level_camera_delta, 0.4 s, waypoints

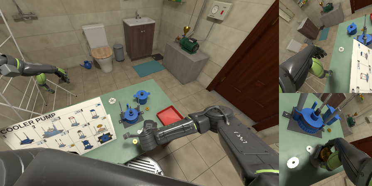R 57 625 205, 14 99 -3, 10 1 99, 49, tips 15 15 124, 24 79 125, 7 80 125, -10 42 56, -22 42 51. L -375 324 316, 0 100 -1, -43 0 -90, 60, tips 15 -9 125, 21 -85 126, 4 -84 125, -12 -85 122, -27 -87 109. Base. Head 11 50. Camera 662, 0 77 64, 100 0 0

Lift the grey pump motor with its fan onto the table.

R500476501500500500526t500487500i500513500m500513500r500499503l500499503 L500500500500500500501t500500500i500500500m500500500r500500500 B500500500 E499500
